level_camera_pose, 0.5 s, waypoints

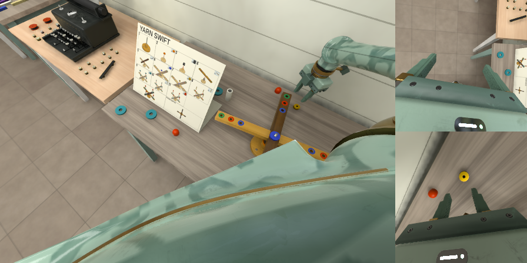R 450 546 470, -1 100 1, 27 1 -96, 48. L -501 305 134, -35 86 36, 73 1 69, 110. Base. Camera 638, 0 89 47, 100 0 0
R612637368499600501527501404048 L375576284465586536573501569110 B500500500

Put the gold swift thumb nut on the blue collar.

R618648366499600500506500400048
